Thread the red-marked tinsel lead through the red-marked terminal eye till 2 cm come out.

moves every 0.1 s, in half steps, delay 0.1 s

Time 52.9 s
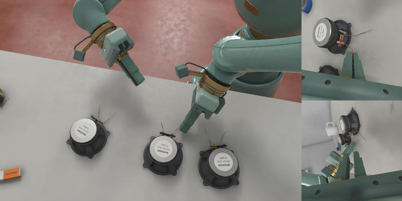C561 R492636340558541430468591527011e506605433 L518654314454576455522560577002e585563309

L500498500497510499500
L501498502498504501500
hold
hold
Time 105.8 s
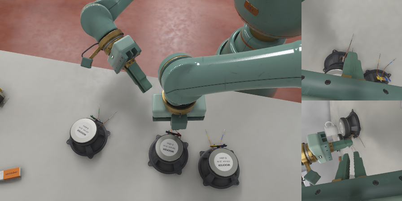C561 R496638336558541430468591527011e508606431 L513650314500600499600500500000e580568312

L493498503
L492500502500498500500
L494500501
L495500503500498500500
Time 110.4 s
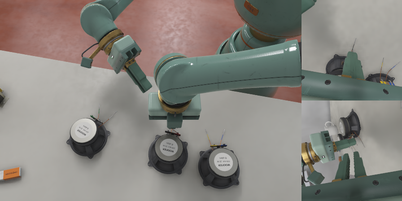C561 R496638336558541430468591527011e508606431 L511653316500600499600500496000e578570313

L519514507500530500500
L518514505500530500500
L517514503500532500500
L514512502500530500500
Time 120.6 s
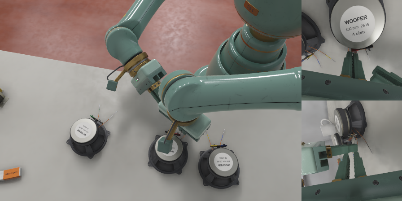C561 R512645323559541430468591526011e517606422 L519655314510599510427501568002e583581309

R504500498
L501498502
hold
hold
hold
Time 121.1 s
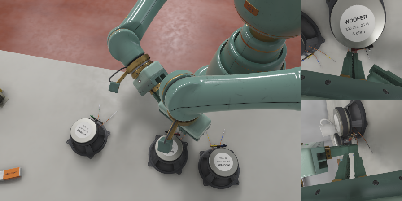C561 R513646323558541430468591527011e518606421 L519655314510599509427501569002e583581309

L498500501
L497500499
hold
L498498501
hold
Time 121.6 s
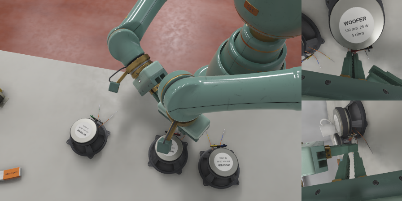C561 R513646323558541430468591527011e518606421 L518655314510599509427501568002e583581310

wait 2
L500498500
hold
L500500500
L499500498
L499498498
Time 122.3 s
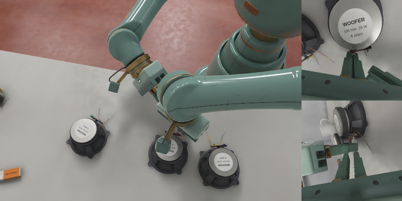C561 R513646323558541430468591527011e518606421 L518655314510599509427501569002e583581310

hold
L497498499
hold
L499498498
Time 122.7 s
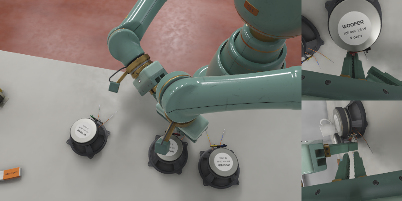C561 R513646323558541430468591527011e518606421 L517654313510599509427501569002e582581310

hold
L500498500
hold
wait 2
R498500505 L500500500494494505500
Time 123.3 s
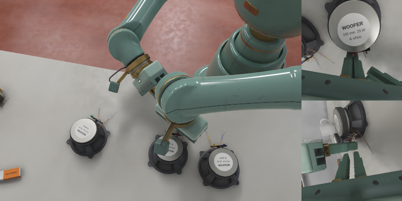C561 R513646323558541430468591527011e518606421 L517654313510599509427501569002e582581310

R494502510 L497500499489488510500
R492504515 L497500499486486513500
R491504518 L496500497486486511500
R492504515 L497500499486486511500
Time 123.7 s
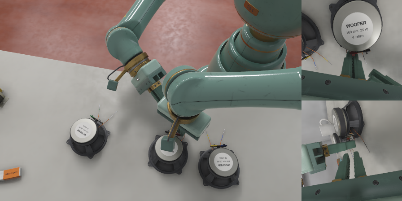C561 R511647325558541430468591527011e517608423 L517655313502600502422501562002e585581308

R493504512 L496500500486486511500
L497500499488488508500
L497498499492488506500
L497498499495490503500
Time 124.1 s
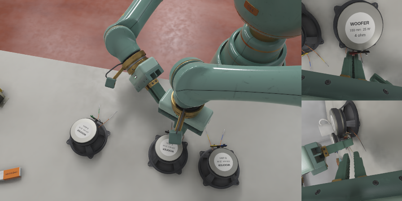C561 R510647327558541430468591527011e516610425 L516655312496600492416500554002e587581307

L499498498498492501500
hold
hold
hold
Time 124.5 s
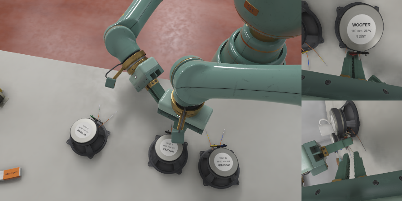C561 R510647327558541430468591527011e516610425 L515655312495599491413500550002e587581307

L501500502500500500510
hold
hold
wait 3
L503496501500502500500
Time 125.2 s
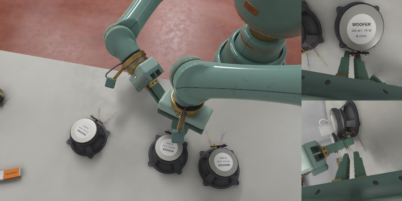C561 R510647327558541430468591527011e516610425 L515655312495599491413500550012e587581307

L503494501
L503492501500504500500
L503492501500506500500
L504492503500512500500
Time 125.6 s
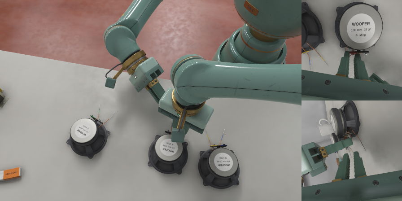C561 R510647327558541430468591527011e516610425 L515654312495599491415500552012e588580307

L505494502500518500503
L507496501498526501500
L507498501500532500500
L507500501500536500500
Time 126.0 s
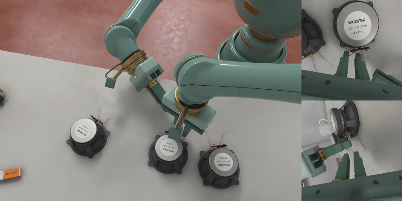C561 R510647327558541430468591527011e516610425 L517653313493599491424501565015e589579306

L507500501500538500500
L509498500500538500500
L509498500500536500503
L508500503500534500500
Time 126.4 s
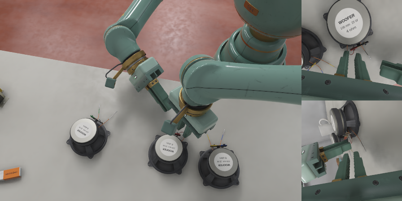C561 R510647327558541430468591527011e516610425 L518653313492599494445501584015e591578304

L507500501500534500500
L507498501500530500500
L507498501500524500500
L504498500500514500500
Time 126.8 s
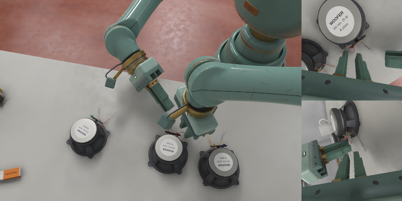C561 R510647327558541430468591527011e516610425 L520653313491599496467501594018e593578304

hold
hold
L501500502
L501500502500502500500
L500500500501512502500
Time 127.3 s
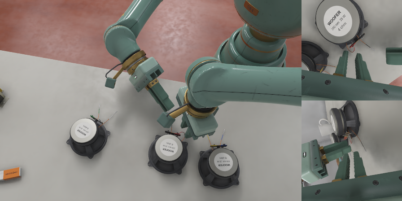C561 R510647327558541430468591527011e516610425 L520653313490599496471501596018e594578303

L502500499501520502500
L504500498501528502500
L503498496501534502497
L503498496499534503500
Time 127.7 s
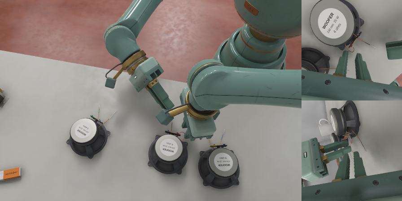C561 R510647327558541430468591527011e516610425 L520653312489599498488500599018e595578303

L502500499499534503500
L502500499501536502500
L503500496501536502500
L503500496501534502500
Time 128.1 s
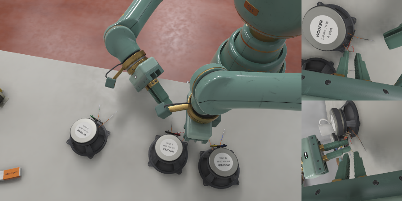C561 R510647327558541430468591527011e516610425 L521653312488599502515500599015e596578302

L504500498499534503497
L502500499501532502496
L502500499501530502500
L502504499500526500500
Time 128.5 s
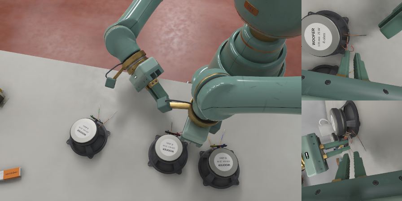C561 R510647327558541430468591527011e516610425 L521654311488599505539500592011e597578302

L501508497500522500500
L499508498500518500500
L498504501500512500500
L501502502500506500500
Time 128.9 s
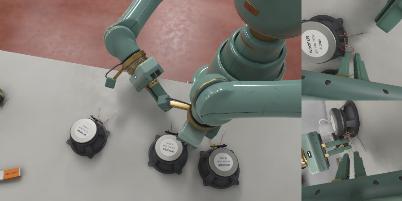C561 R510647327558541430468591527011e516610425 L521655310489599507553500585011e596578302

L501500502
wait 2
L500500500
L501502502
L501504502
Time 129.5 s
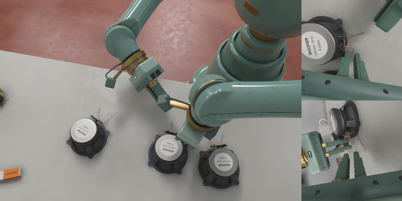C561 R510647327558541430468591527011e516610425 L521656310489599507555500584011e596578302

L501504502
hold
hold
hold
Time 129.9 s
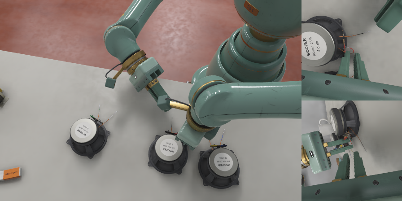C561 R510647327558541430468591527011e516610425 L521657311489599507555500584011e596579303

hold
L500498500500500500497
hold
L500498500500500500497
hold
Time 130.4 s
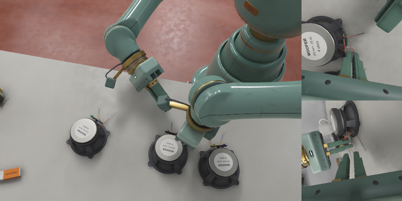C561 R510647327558541430468591527011e516610425 L521657311489599507555500584000e595579303

L501498502500500500506
hold
hold
hold
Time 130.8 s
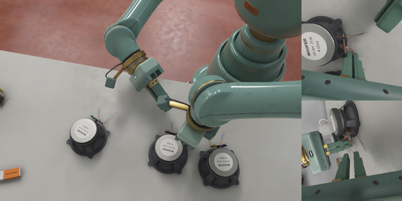C561 R510647327558541430468591527011e516610425 L521656311489599507555500584002e595579303

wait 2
L501498502498494501500
L501498502497486499500
L499496503499478498500
L499496503499472498500
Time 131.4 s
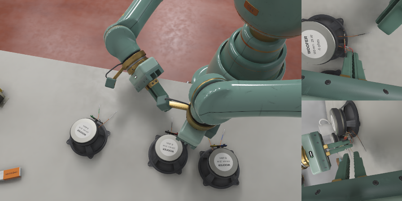C561 R510647327558541430468591527011e516610425 L521656311489599505548501587002e596579303

L499496503499470498500
L497496504499472498500
L497496504499478498500
L499496503499484498500
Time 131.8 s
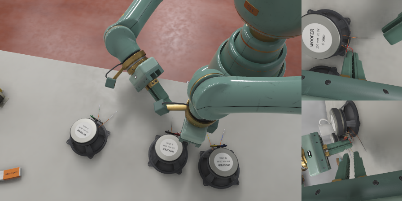C561 R510647327558541430468591527011e516610425 L520656311489599503529501596002e595579303

L501498502500490500500
L501498502500496500500
hold
hold
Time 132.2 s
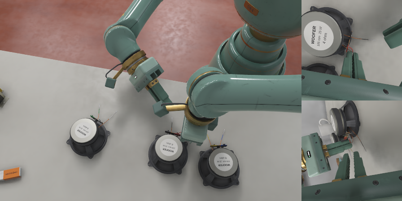C561 R510647327558541430468591527011e516610425 L520655312489599502523501597002e594578303

L500498500500492500500
L498498501499482498500
L497498504499472498500
L497498504501466497500
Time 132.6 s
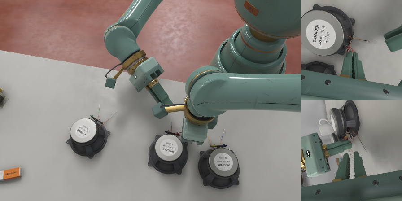C561 R510647327558541430468591527011e516610425 L519655312490599501514501599002e594578303

L497498504500464496500
L497498504498464496500
L496496502499464498500
L496498502501464497500
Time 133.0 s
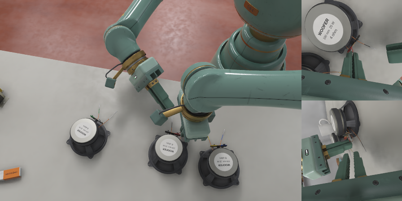C561 R510647327558541430468591527011e516610425 L519655312492600498487501599002e592579304

L496498502501464497500
L496498502499466498500
L496498502500466500500
L496498502500464500500
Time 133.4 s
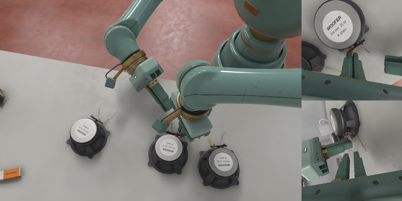C561 R510647327558541430468591527011e516610425 L518655312494600496461501592002e590579305

L498498501500470500500
L498500501500478500500
L500500500500488500500
hold
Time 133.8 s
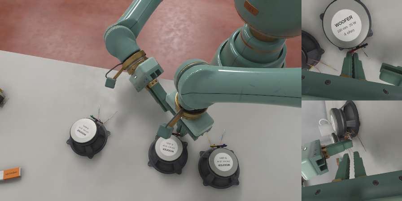C561 R510647327558541430468591527011e516610425 L517655313495600496443500582002e589580306

hold
L499498503500492500500
L498498501500484500500
L498498501500480500500
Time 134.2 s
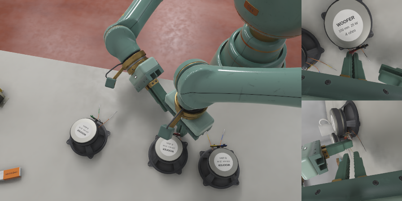C561 R510647327558541430468591527011e516610425 L517655313495600495439500579002e589580306

L499498503500478500500
L498498501498476501500
L496500502498476501500
L496500502500474500500
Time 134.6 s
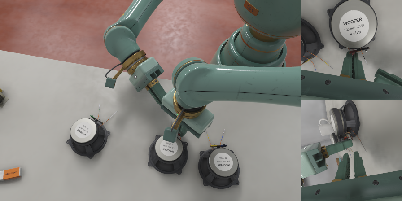C561 R510647327558541430468591527011e516610425 L516655313495600494426501567002e588580306

L497500499500474500500
L499498498500474500500
L499498498500476500500
L497498499500480500500
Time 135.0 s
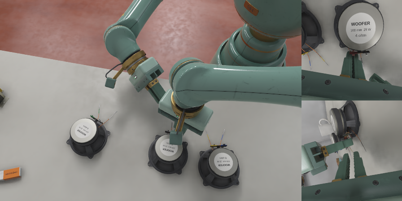C561 R510647327558541430468591527011e516610425 L516655312496600493414500552002e587581307

L498500501500484500500
L498498501500490500500
hold
L501498502
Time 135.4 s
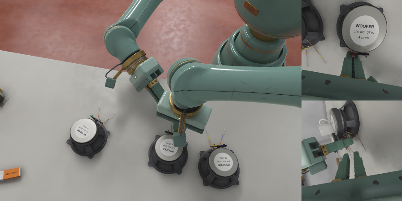C561 R510647327558541430468591527011e516610425 L515655312497600493410500543002e587582307

hold
hold
hold
L500498500500500500506
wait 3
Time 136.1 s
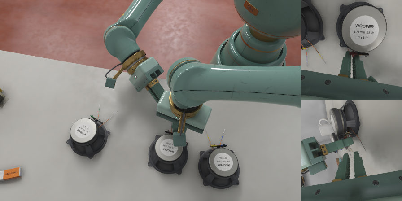C561 R510647327558541430468591527011e516610425 L515655312497600493410500543006e586582307

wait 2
L503498501
L503496501
L501494502498500501500
L501494502
L501494502498500501500
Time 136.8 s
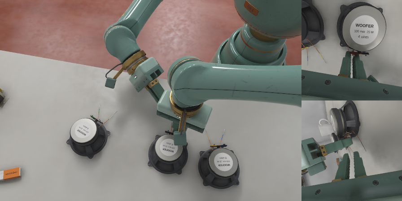C561 R510647327558541430468591527011e516610425 L515654312497600493410500543006e587581307

L504492503498500501504
L504492505496506502500
L506490504495514503509
L509488505493522503500
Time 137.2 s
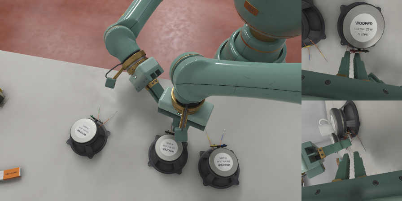C561 R510647327558541430468591527011e516610425 L516652313495599491411500546019e587580307

L511488504491526504505
L509490505494524505500
L507492505495520504500
hold
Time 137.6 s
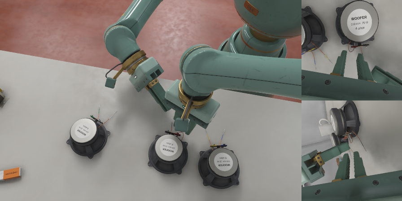C561 R510647327558541430468591527011e516610425 L517650314490599487420500561024e591578305

L503498501498504501500
hold
hold
L502504504503498496497
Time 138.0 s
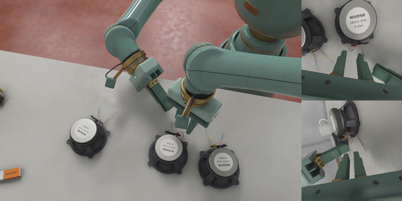C561 R510647327558541430468591527011e516610425 L518650314489598486423500563024e592578304

L504512509505496496500
L505518511505494496497
L506518508505496497500
L504514503504498498497
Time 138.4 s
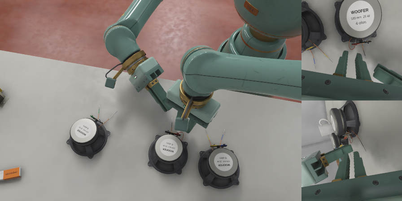C561 R510647327558541430468591527011e516610425 L519653316492599489421501561018e591579305

L500512500
L498508501500500500497
L499504498
L498500496500500500497
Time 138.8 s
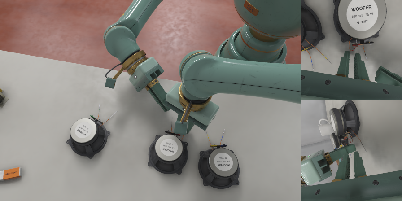C561 R510647327558541430468591527011e516610425 L519656316493599490420501561012e590581305

hold
L499498498500500500497
L499496498
L499496498500498500500
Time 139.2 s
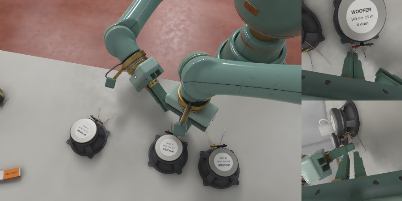C561 R510647327558541430468591527011e516610425 L518656315493599490421501561000e590581305

L499496498
L499498498
L499498498
hold
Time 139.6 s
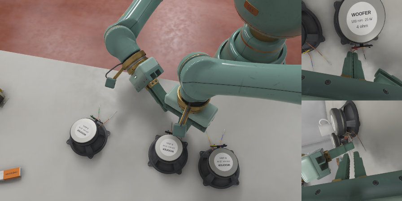C561 R510647327558541430468591527011e516610425 L518655314493599490420501560000e590581305

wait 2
L500498500
hold
L499498498
L499498498
L499496498502500499500
L499496498
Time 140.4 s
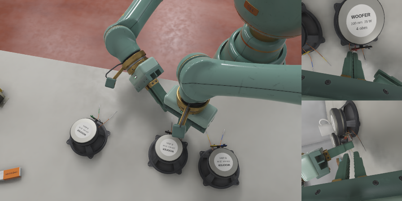C561 R510647327558541430468591527011e516610425 L517655314493599490420501560000e590581306

L499498498
hold
L500498500502500499500
L497498499502498499500
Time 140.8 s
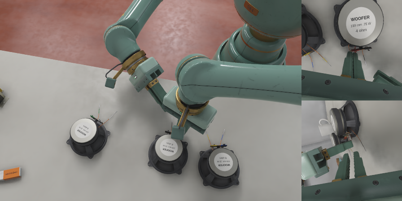C561 R510647327558541430468591527011e516610425 L517655313494599491420501560000e589581306

hold
L497500499502498499500
L498498501502496499500
L500498500
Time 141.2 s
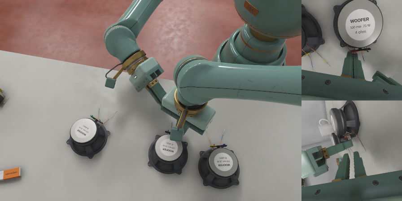C561 R510647327558541430468591527011e516610425 L516655313494600492419500559000e589581306

L500498500
hold
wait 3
L500498500500498500500
L500498500501496497500
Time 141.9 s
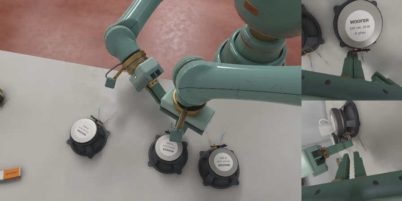C561 R510647327558541430468591527011e516610425 L516655313495600492418500558000e588581306

L498498501501496497500
L498498501500496500500
L499498498500494500500
L499498498500494500500
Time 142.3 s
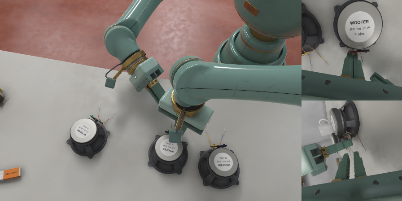C561 R510647327558541430468591527011e516610425 L516654313496600493417501555000e587581307

L498498501500496500500
L498498501502496499500
L498498501502496499500
L498498501500496500500
